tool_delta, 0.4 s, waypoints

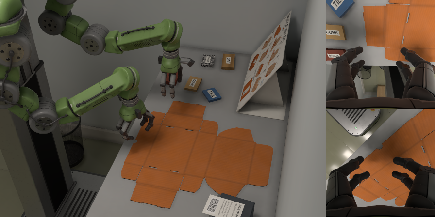R -148 1176 1251, 7 100 1, 82 -6 57, 65, tips 18 -46 147, 18 34 136, -18 34 136, -18 -34 136. L -13 1119 1451, 0 100 1, -28 1 -96, 86, tips 18 53 148, 18 -49 148, -18 -49 148, -18 49 148. Base. Camera 1253, -3 65 76, 100 4 0

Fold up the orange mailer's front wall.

R500491509497497535476t500517484i500491494m500491494r500509494 L533564517499501500519t500507499i500488499m500488499r500512499 B500500500
